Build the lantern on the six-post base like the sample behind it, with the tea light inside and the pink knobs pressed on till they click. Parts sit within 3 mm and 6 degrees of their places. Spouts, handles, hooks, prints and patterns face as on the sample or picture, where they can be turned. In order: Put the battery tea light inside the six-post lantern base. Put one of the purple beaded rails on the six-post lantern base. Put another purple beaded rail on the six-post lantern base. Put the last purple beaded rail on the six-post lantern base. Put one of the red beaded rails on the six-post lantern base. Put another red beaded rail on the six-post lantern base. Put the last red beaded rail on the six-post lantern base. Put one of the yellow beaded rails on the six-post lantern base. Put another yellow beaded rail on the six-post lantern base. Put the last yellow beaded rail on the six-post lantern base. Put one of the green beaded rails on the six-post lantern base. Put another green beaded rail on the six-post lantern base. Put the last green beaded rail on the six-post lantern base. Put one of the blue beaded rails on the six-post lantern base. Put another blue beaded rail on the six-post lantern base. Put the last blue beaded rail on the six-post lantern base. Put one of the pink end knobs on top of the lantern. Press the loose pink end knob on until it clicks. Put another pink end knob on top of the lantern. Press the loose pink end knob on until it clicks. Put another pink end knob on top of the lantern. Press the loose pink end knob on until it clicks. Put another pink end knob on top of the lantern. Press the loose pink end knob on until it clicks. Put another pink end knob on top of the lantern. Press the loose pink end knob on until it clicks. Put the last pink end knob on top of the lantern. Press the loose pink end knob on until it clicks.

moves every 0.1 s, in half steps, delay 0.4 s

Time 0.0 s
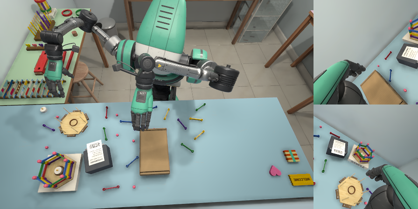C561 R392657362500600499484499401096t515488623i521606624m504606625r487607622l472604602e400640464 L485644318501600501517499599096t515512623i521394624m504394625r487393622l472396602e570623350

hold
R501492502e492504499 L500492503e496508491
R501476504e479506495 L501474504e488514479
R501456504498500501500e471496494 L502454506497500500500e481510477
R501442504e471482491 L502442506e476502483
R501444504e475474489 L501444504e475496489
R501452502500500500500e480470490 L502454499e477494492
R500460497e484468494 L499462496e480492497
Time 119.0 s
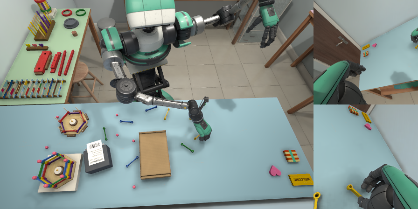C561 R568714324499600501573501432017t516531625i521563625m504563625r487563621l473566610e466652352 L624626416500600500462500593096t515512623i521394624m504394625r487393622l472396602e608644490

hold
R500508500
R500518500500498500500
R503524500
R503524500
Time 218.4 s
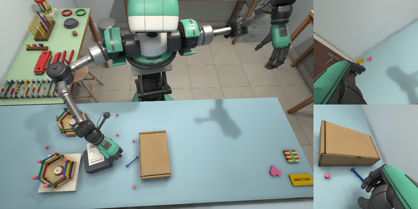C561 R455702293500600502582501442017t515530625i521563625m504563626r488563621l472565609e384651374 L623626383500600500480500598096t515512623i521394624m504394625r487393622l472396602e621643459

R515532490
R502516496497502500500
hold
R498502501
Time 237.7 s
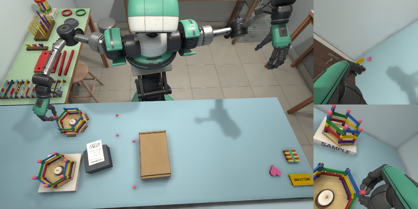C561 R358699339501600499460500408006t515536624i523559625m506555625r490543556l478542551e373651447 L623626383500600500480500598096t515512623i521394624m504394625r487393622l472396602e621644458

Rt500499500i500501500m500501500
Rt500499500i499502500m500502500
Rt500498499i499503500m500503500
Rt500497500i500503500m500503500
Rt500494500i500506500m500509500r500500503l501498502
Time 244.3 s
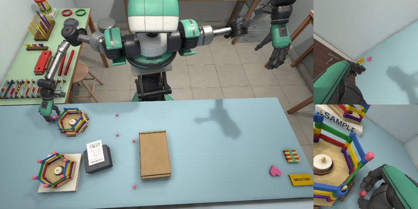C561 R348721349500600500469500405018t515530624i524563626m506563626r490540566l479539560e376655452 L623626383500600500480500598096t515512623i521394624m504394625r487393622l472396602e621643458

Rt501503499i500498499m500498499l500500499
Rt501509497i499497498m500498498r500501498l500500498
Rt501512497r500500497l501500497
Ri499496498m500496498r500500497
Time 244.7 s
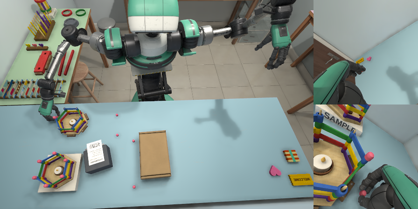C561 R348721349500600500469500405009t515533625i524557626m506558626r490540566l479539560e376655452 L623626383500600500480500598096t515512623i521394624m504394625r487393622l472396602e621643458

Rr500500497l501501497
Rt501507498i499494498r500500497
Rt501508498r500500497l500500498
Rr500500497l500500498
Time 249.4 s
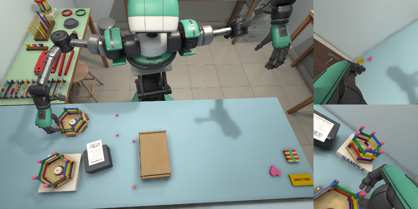C561 R369699324499600499495499400016t515530624i525561626m506562626r490542557l478541551e369651433 L623626383500600500480500598096t515512623i521394624m504394625r487393622l472396602e621644458

R500494500r500500502
R500484500r500500502
R498476504l501500502
R497474512r500500501
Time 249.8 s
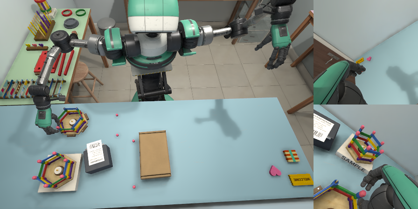C561 R369699324499600499495499400024t515527624i524566626m506566626r490540563l478540556e369651433 L623626383500600500480500598096t515512623i521394624m504394625r487393622l472396602e621644458

R492482520
R491494526l500499501
R491502521
hold
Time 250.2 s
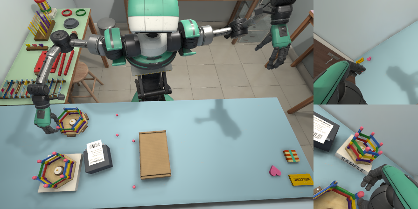C561 R369696324499600499495499400024t515527624i524567626m506566626r490541566l478540558e369651433 L623626383500600500480500598096t515512623i521394624m504394625r487393622l472396602e621644458

hold
R500500500
hold
hold
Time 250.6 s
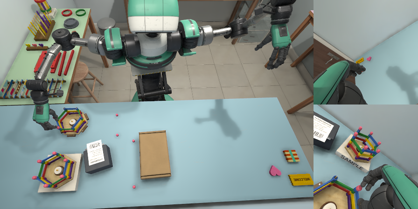C561 R367694328499600499495499400024t515527624i524567626m506566626r490540566l479539560e370651437 L623626383500600500480500598096t515512623i521394624m504394625r487393622l472396602e621644458

R498502501
R498506501
R498510501
R498512501
R500514503
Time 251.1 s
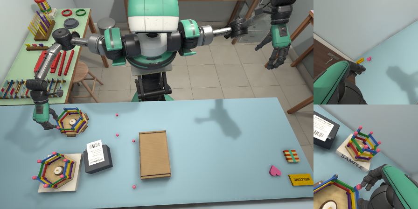C561 R367695329499600499495499400024t515527624i524567626m506566626r490540566l478539560e370651437 L623626383500600500480500598096t515512623i521394624m504394625r487393622l472396602e621644458

R500516503e501508504
R500516503
hold
hold
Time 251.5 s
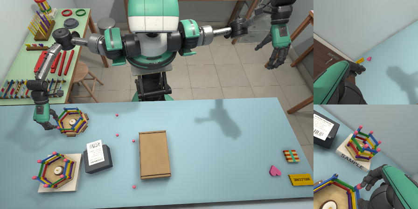C561 R366696328500600499495499400024t515527624i523566625m506566626r490540566l478539560e370651437 L623626383500600500480500598096t515512623i521394624m504394625r487393622l472396602e621644458

hold
R498510501
R498504501i501500501
R498498501
R502490499
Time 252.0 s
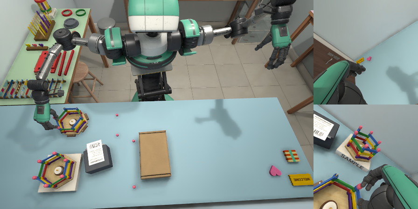C561 R367696329500600497495497400024t515527624i523566625m506566626r490540566l478539560e370652438 L623626383500600500480500598096t515512623i521394624m504394625r487393622l472396602e621643459

R513478498
R533468494
R566470492500496500500i499500499
R597482487500492500500
R616496486500490500500e495498469
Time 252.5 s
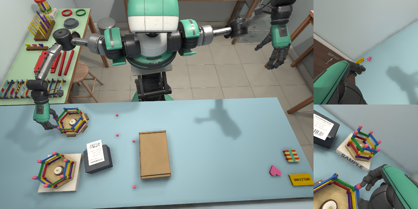C561 R366696329500600499495499400024t515527624i524566626m506566626r490540566l478539560e370651438 L623626383500600500480500598096t515512623i521394624m504394625r487393622l472396602e621643459

R620506485500492500500e495500462
R618512486500492500500e494498457
R619520488502492499500e494496447
R619522488502490499500e494496440
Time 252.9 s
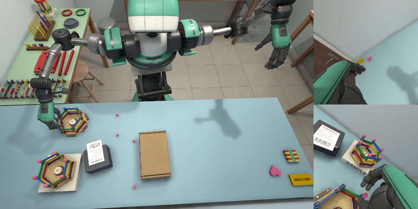C561 R378690327500600499498499400024t515527624i524566625m506566626r490540566l478539560e370650436 L623626383500600500480500598096t515512623i521394624m504394625r487393622l472396602e621643459

R616530490502490499500e497496434
R615534492500492500500e499496427
R613540493500492500500e504500420
R610546492499492498500
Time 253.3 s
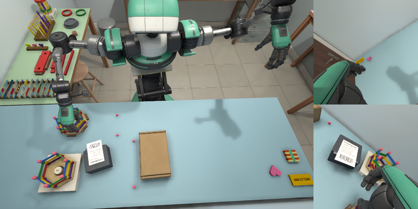C561 R402692324499600499503499400024t515527624i523566625m506566626r490540566l478539560e369650427 L623626383500600500480500598096t515512623i521394624m504394625r487393622l472396602e621644458

R603554493500492497500
R587556494499494498500
R564556496500496500500
R536548499
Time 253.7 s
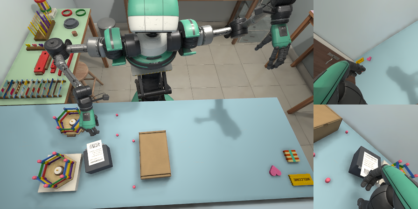C561 R425699322499600500510500400024t515527624i523566625m506566626r490540566l478539560e368649412 L623626383500600500480500598096t515512623i521394624m504394625r487393622l472396602e621643459

R517534500500498500500
R506516501
R501506502
hold
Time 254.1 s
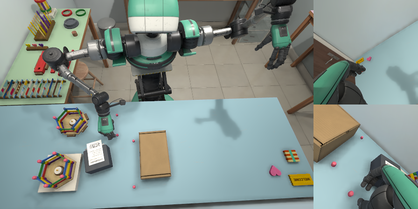C561 R443710321500600500514500401024t515527624i523566625m506566626r490540566l478539560e372650397 L623626383500600500480500598096t515512623i521394624m504394625r487393622l472396602e621644458

hold
hold
R497508500
R497518500
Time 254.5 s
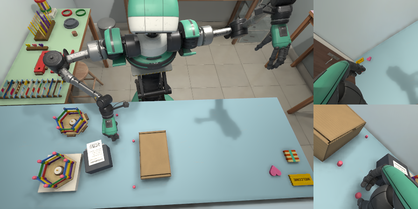C561 R446715321500600500515500401024t515527624i523566625m506566626r490540566l478539560e373651394 L623626383500600500480500598096t515512623i521394624m504394625r487393622l472396602e621644458

R498524501
R500524500
R500518500
R500512500
R500506500
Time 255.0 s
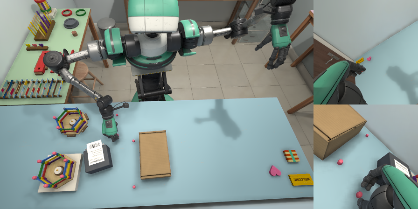C561 R445717321500600500515500401024t515527624i523566625m506566626r490540566l478539560e373652394 L623626383500600500480500598096t515512623i521394624m504394625r487393622l472396602e621644458

hold
hold
hold
Rt500505500i500496500m500494500
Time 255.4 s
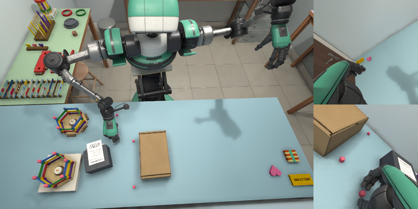C561 R445721321500600500515500401024t515527624i523566625m506566626r490540566l478539560e373652393 L623626383500600500480500598096t515512623i521394624m504394625r487393622l472396602e621644458

hold
Rt500505500m500494499
Rt500504500i500496500m500494499
Rt500504500i500496500m500495500
Rt500504500i500496500m500496500
Rt500499500i500496500m500501500
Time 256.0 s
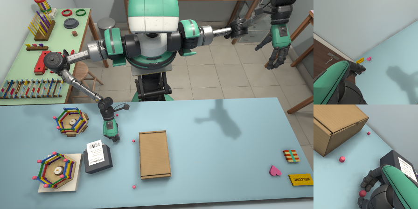C561 R445721321500600500515500401017t515531624i523564625m506562626r490540566l478539560e373652393 L623626383500600500480500598096t515512623i521394624m504394625r487393622l472396602e621644458

Rt500502499i501500500m500499499
Rt500507498i500499499m500497498r500500499l500501499
Rt501508498m500496499r500500497l501500497
Rt501506498i499498499
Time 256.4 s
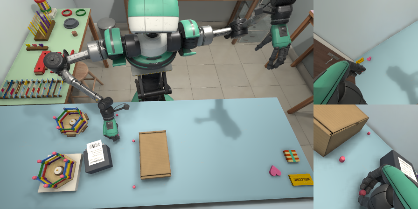C561 R445721321500600500515500401009t515534625i523560625m506557626r490540566l478539560e373652393 L623626383500600500480500598096t515512623i521394624m504394625r487393622l472396602e621644458

Ri499497499r500500497l501500497
Rr500500497l500500497
hold
Rt500506499r500500497l500501498
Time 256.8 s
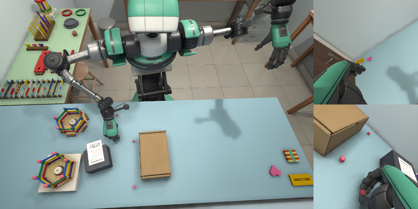C561 R445721321500600500515500401008t515535624i524560625m506557625r490540565l478539559e373652393 L623626383500600500480500598096t515512623i521394624m504394625r487393622l472396602e621644458

R498496501r500501498
R494480502500498500500
R484462504500492500500
R459442512500482500500r500501498l500501499
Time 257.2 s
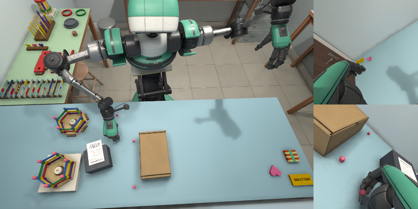C561 R445721321500600500515500401008t516535624i524560625m506556625r490540561l479539555e373652393 L623626383500600500480500598096t515512623i521394624m504394625r487393622l472396602e621644458

R434430521499474498500
R418430530499468498500
R410436535500464500500t500507498i499496499m500496498e487494615
R405444539500462500500t500508498m500495498r499501499l500500499e497502608
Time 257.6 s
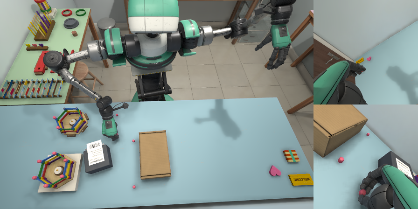C561 R444718321500600500517500401008t516535624i524560625m506557625r490541560l479540554e372651395 L623626383500600500480500598096t515512623i521394624m504394625r487393622l472396602e621644458

R403450543502462499500r499501498e504508595
R403456550502462499500l500501499e509508587
R404462554502462499500l500501499e512514575
R403464557500462500500e514516564
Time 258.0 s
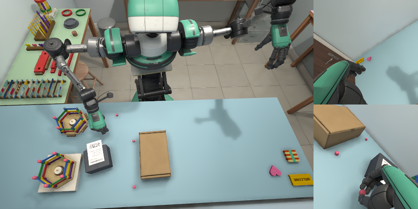C561 R429704327500600499537500407008t516535624i523559625m506556625r490542558l478541553e368648416 L623626383500600500480500598096t515512623i521394624m504394625r487393622l472396602e621644458

R404472562503462500500e513518549
R406478565503462500500e512518538
R411490564503464500500
R425506556503470500500
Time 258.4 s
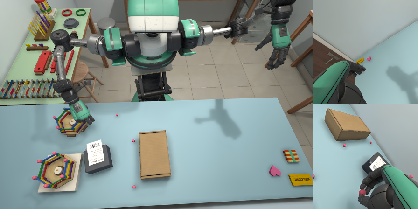C561 R410695336500600499559499419007t516535625i523559625m507556625r489543556l478542551e370650435 L623626383500600500480500598096t515512623i521394624m504394625r487393622l472396602e621643459

R444522545503478500500
R470528527
R488526511501496502500
R498516501
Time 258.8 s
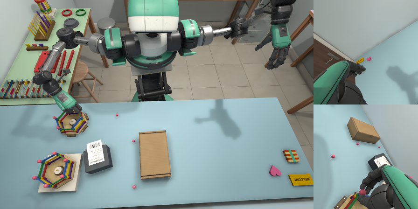C561 R391690349500600499578499437007t516535625i523559625m507556625r489543556l478542551e373654444 L623626383500600500480500598096t515512623i521394624m504394625r487393622l472396602e621643458

hold
hold
hold
R501502502498500501500
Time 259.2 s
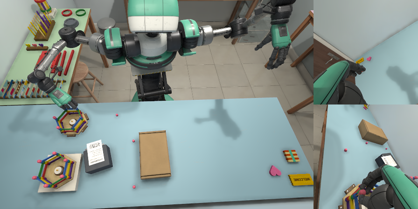C561 R384695355500600499583499445007t516535625i523559625m507556625r489543556l478542551e374655447 L623626383500600500480500598096t515512623i521394624m504394625r487393622l472396602e621643458

R501504502496500501500
R500508500
R500508500
R500508500
R500508500
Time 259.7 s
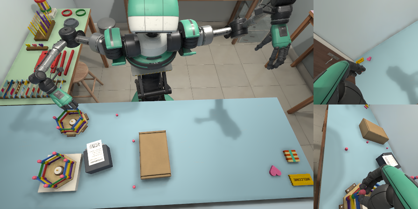C561 R384696355499600499584500445007t516535625i523559625m507556625r489543556l478542551e374655447 L623626383500600500480500598096t515512623i521394624m504394625r487393622l472396602e621643458

R500508500
R500508500
hold
hold
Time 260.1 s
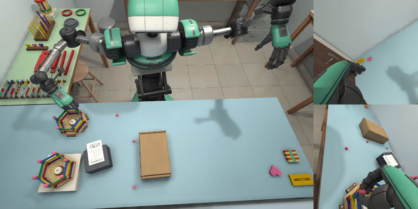C561 R384698355500600498583499445007t516535625i523559625m507556625r489543556l478542551e374655448 L623626383500600500480500598096t515512623i521394624m504394625r487393622l472396602e621643458

R500500500
hold
Rt499508497i500497499
Rt499504499i500498500m500498499
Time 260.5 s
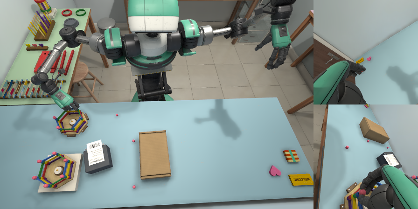C561 R384699355500600498583499445007t516535625i523559625m507556625r489543556l478542551e374655448 L623626383500600500480500598096t515512623i521394624m504394625r487393622l472396602e621643458

Rt501500500i499500500m500499500
Rt500499500i500501500m500501500
Rt500499500i500502500m500502500
Rt500498500i500503500m500503500
Rt500497500i500503500m500503500
Rt500494500i500506500m500508500r500499502l501498502
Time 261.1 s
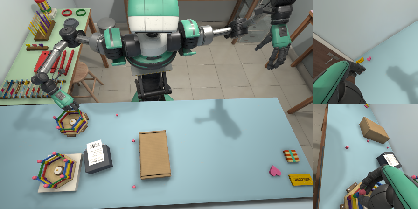C561 R384699355500600498583499445008t515534625i523560625m507557626r489543556l478542551e374655448 L623626383500600500480500598096t515512623i521394624m504394625r487393622l472396602e621643458

Ri500504500r500498506l500499503
Ri500502500r500500505l501498505
Rr500499503
Rr500500502
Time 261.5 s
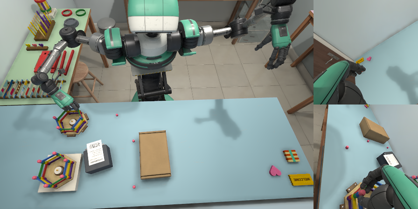C561 R384699355500600498583499445014t515532625i523563625m507559626r489543556l478542551e374655448 L623626383500600500480500598096t515512623i521394624m504394625r487393622l472396602e621643458

Rr500500502l500500502
R500494500r500500502
R500484500r500500502l500500502
R497476502r500500502
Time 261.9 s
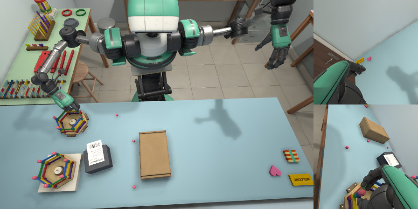C561 R384699355500600498583499445024t515527625i523566625m507566626r490542561l478540556e374655448 L623626383500600500480500598096t515512623i521394624m504394625r487393622l472396602e621643458

R490476503r500500502l501500501
R481482504l501500501
R475494506r500499501
R479502505
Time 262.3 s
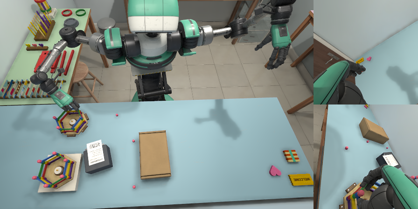C561 R384697355500600498583499445024t515527625i523566625m507566626r490541564l478540558e374655448 L623626383500600500480500598096t515512623i521394624m504394625r487393622l472396602e621643458

R488504504
hold
hold
hold
